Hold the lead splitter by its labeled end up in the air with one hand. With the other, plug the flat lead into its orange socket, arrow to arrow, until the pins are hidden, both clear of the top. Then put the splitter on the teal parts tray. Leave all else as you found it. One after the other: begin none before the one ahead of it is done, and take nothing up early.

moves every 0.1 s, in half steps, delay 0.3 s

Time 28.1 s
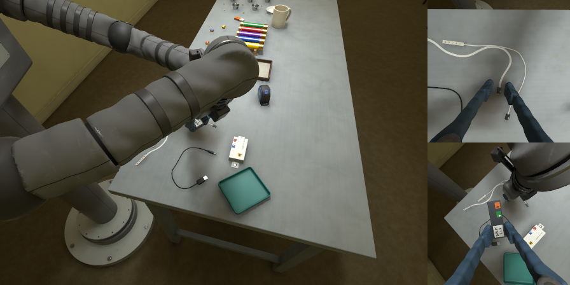C554 R491617345471590533578502562024e442561275 L481660382481598509542500591013e427602426

L500514500
L501510502
hold
L503508505
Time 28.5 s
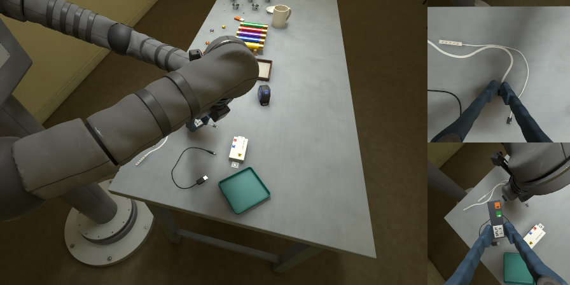C554 R491617346471590533578502562024e442561275 L481662382481598509543500590008e426603426

L502510507
L504510507
L504512509
hold
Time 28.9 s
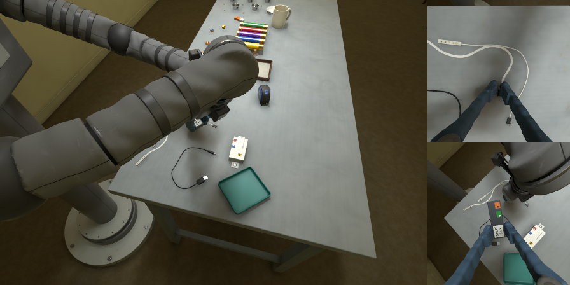C554 R491617345471590533578502562024e442561275 L482662382482598509543500590007e426603426

L500512506
L498510506
L501508504
hold
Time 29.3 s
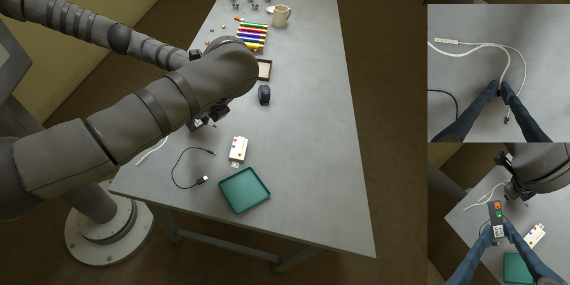C554 R491617345471590533578502562024e442561275 L482663384482598509543499590008e426603426

hold
hold
L501508504500500500495
hold
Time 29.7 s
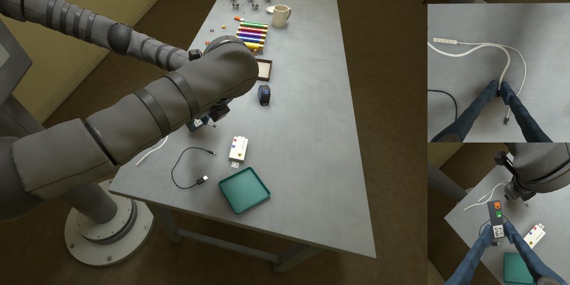C554 R491617345471590533578502562024e442561275 L482663384482598509543500590008e426603426

hold
hold
L499506504
hold
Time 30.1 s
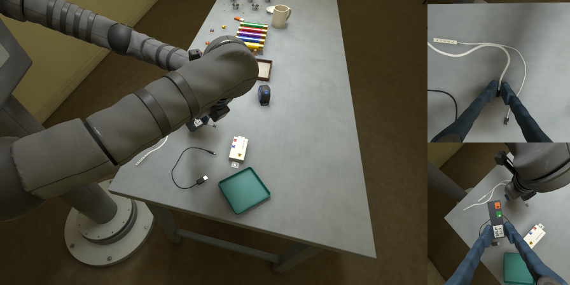C554 R491617345471590533578502562024e442561275 L483663384482598509543500590004e426603427

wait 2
L499492502
L499476502e504494501
L502462501501506496500
L502456499501514490500
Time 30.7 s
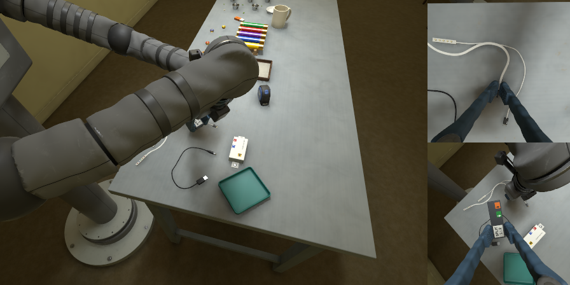C554 R491617345471590533578502562024e442561275 L483663384482598508543500590003e426603427

L506456500504524480500
L506456500504534470500
L509454498505544462500
L509450496504552457500
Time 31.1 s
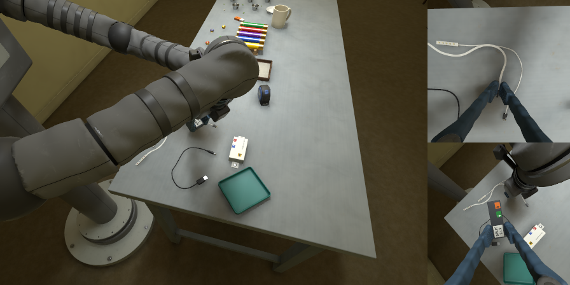C554 R491617345471590533578502562024e442561275 L483658384486599510547498588003e426603430

L512446493504556455500e472534540
L514446494505556454500
L515444492505556454500
L515444490505556452500
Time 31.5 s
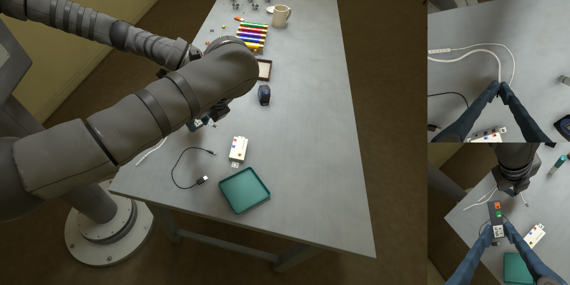C554 R491617345471590533578502562024e442561275 L484650384511599513566484573003e423606437

L516444488505556452500
L516444486505556452500
L515444485505556452500
L515442483505558452500
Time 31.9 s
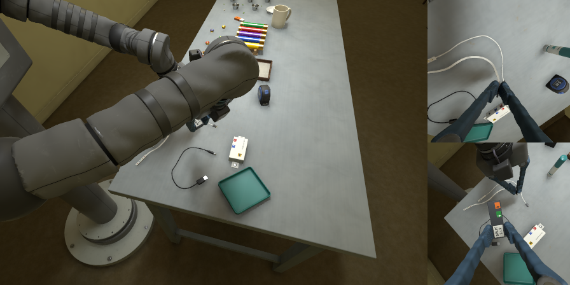C554 R491617345471590533578502562024e442561275 L487641383540591507579462549003e417612444

L514444481505558452500
L514444479503558451500
L515444475503558451500
L514444473503558451500
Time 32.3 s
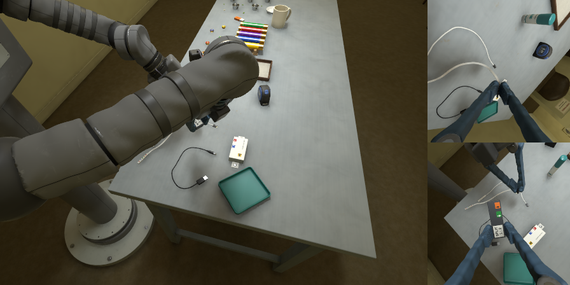C554 R491617345471590533578502562024e442561275 L489631380563577493576439521002e412613455

L513448470503558453500
L511450468503556453500
L509456467502554455500
L507462467503548459500
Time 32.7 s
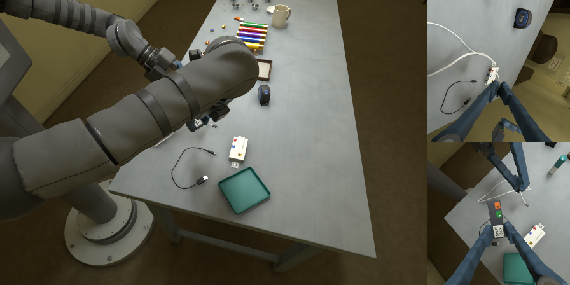C554 R491617345471590533578502562024e442561275 L492622376576558472560420496002e406610467

L505470468502542465500
L502478470502534471500
L500486463501524482500
L497492458
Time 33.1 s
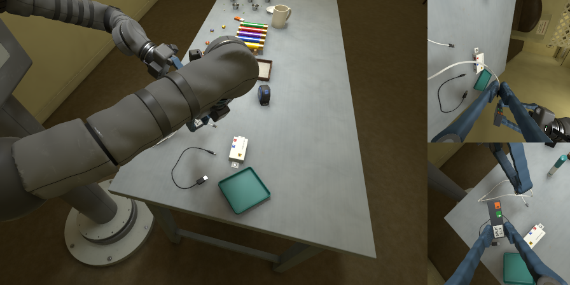C554 R491617345471590533578502562024e442561275 L493615370577540450535408480002e403607474

L499496466
L499498481
hold
hold
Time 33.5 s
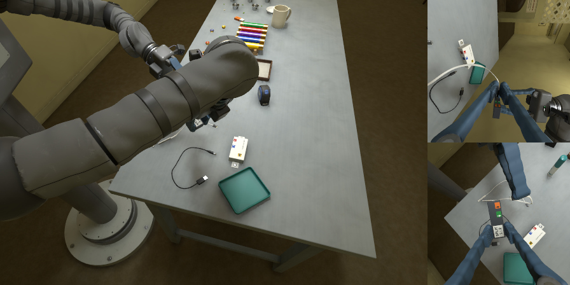C554 R491617345471590533578502562024e442561275 L493612364573533440522406475002e404606473

hold
hold
hold
hold
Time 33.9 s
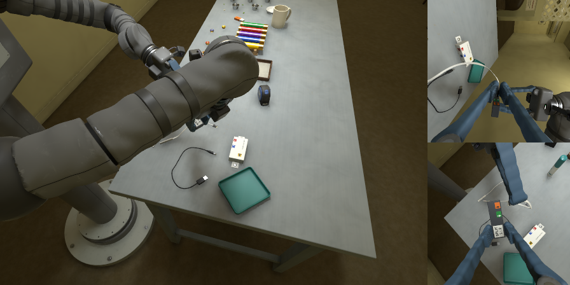C554 R491617345471590533578502562024e442561275 L493612363573533440522406476002e404607473

hold
hold
hold
hold
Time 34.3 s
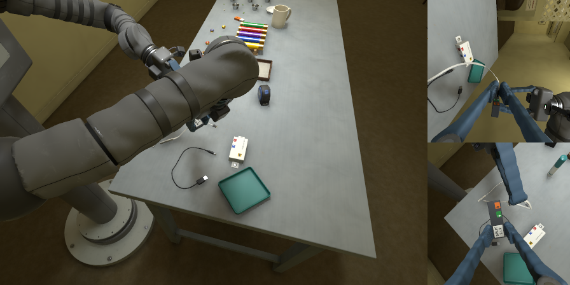C554 R491617345471590533578502562024e442561275 L493612363573533440522406476002e404607473

hold
hold
hold
hold
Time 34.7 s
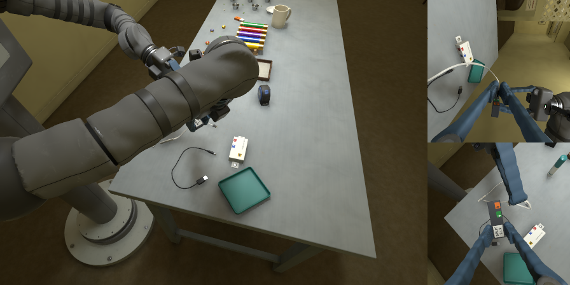C554 R491617345471590533578502562024e442561275 L493612363573533440522406476002e404607473

hold
hold
hold
hold
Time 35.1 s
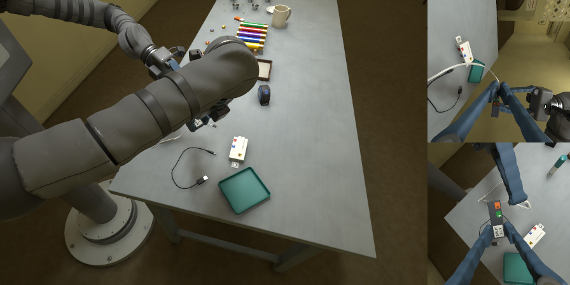C554 R491617345471590533578502562024e442561275 L493612363573533440522406476002e404607473

hold
hold
hold
hold
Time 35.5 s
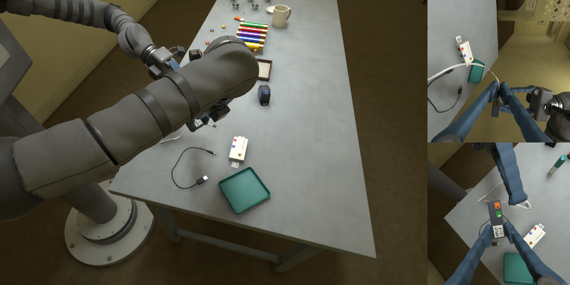C554 R491617345471590533578502562024e442561275 L493612363573533440522406476002e404607473

hold
hold
hold
hold
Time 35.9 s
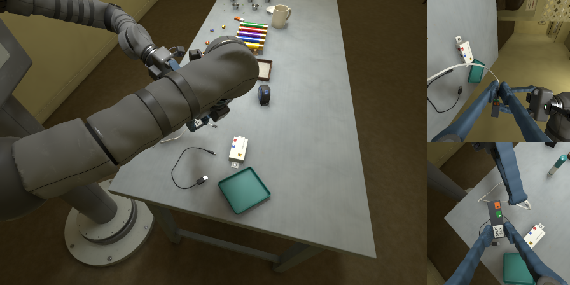C554 R491617345471590533578502562024e442561275 L493612363573533440522406476002e404607473

hold
hold
hold
hold
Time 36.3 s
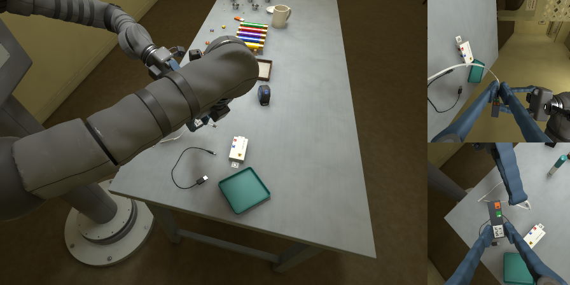C554 R491617345471590533578502562024e442561275 L493612363573533440522406476002e404607473

hold
L499500498
L497500497500504500500
L493500494501506502500
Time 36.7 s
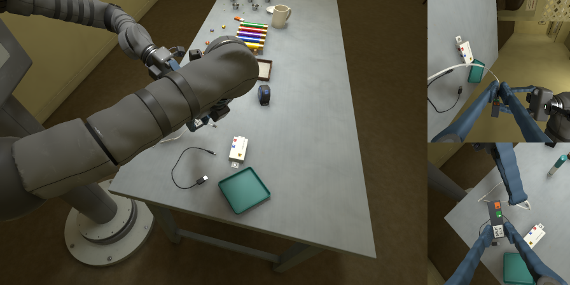C554 R491617345471590533578502562024e442561275 L493612363573533440522406476002e404607473

L491500493501506502500
L491498493
L491498493
L493498494
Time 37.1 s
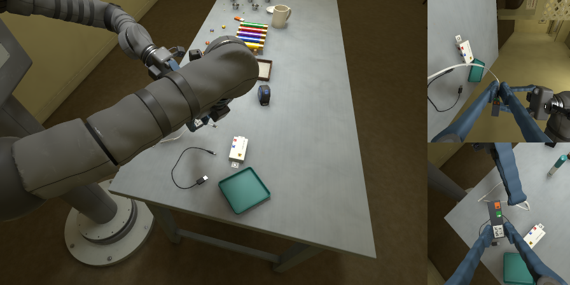C554 R491617345471590533578502562024e442561275 L493612362572533439522406475002e405605473

L491500493
L492500492
L488500490
L487500488500500500500
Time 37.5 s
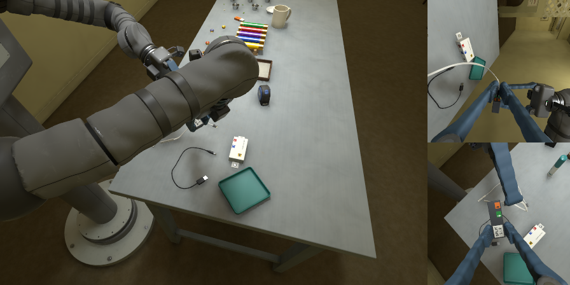C554 R491617345471590533578502562024e442561275 L492612361571534438522406474002e405605473

L485500487
L483500487500500500500
L483500487
L483500485498500501500
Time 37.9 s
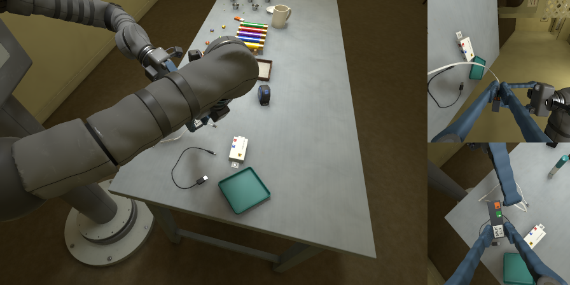C554 R491617345471590532578502563024e442561275 L491612361572534439522406474002e405606472

L483500485498500501500
L483500485
L483500485497500503500
L485502487
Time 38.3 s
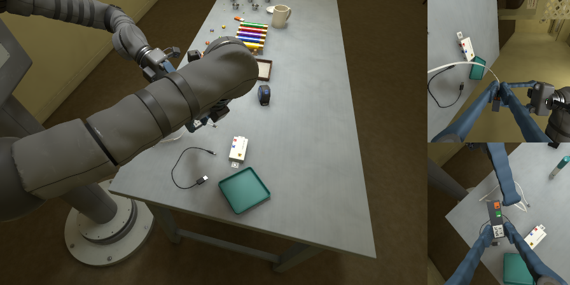C554 R490617345470590532577502564024e442561275 L490612360573534441522406474002e404608471

L487500488499504502500
L490500491501504498500
L495500495501506498500
L501500498500504500500
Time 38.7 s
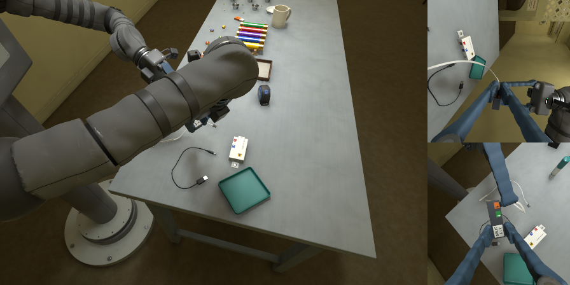C554 R490617345470590532577502564024e442561275 L489612360574534441523406475002e404609471

L507500504499504502500
L510500507
hold
hold
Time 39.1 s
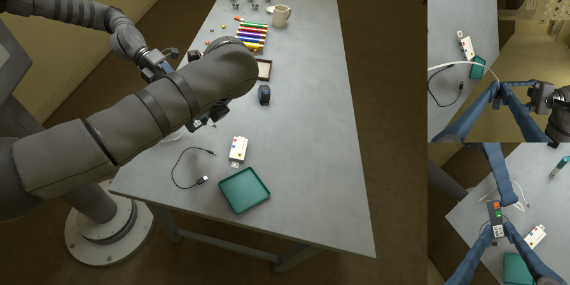C554 R490617345471590532577502563024e442561275 L489612360573533440522406474002e405608472

hold
hold
hold
hold
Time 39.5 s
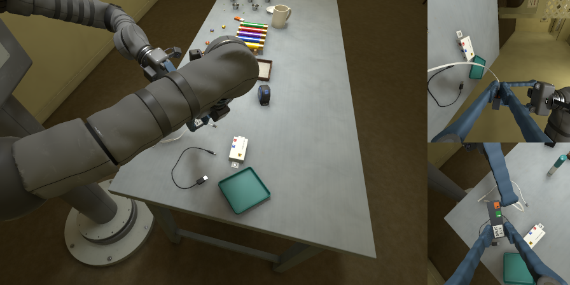C554 R491617346472590533579502562024e442561275 L490612360572534439523406475002e405607472

hold
hold
hold
hold
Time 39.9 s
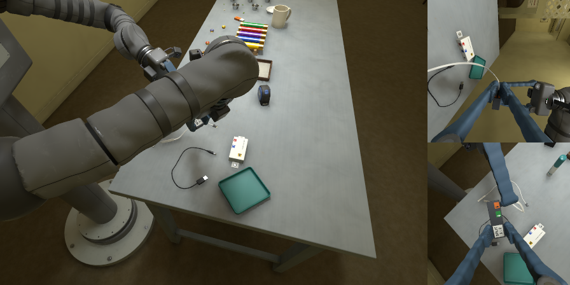C554 R491617346472590533579502562024e442561275 L490612360572534439523406475002e405607472

hold
hold
hold
hold
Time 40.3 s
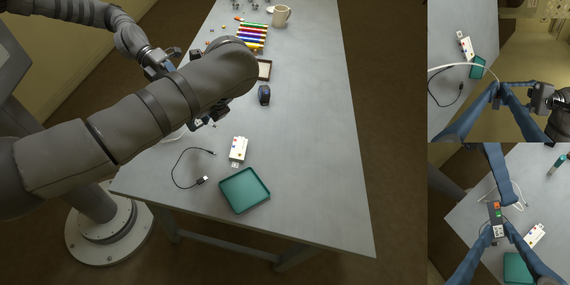C554 R491617346472590533579502562024e442561275 L490612360572534439523406475002e405607472

hold
hold
hold
hold
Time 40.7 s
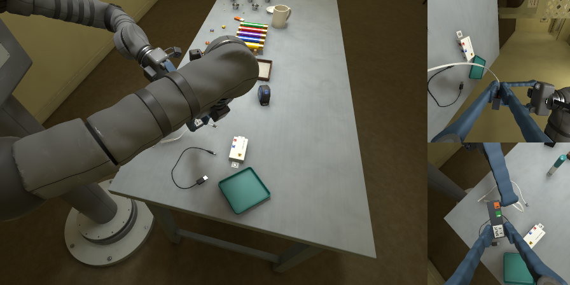C554 R491617346472590533579502562024e442561275 L490612360572534439523406475002e405607472

hold
hold
hold
hold
